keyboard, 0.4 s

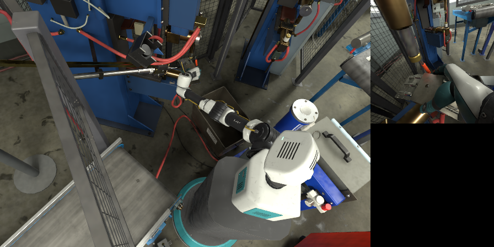R 147 1241 997, -24 70 68, 94 0 34, 83, tips 15 -5 125, 21 95 126, 4 92 127, -13 92 122, -29 103 103. Camera 2114, 9 90 43, 100 -9 0

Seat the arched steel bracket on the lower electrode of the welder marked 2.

> d1 f3 s1 x15
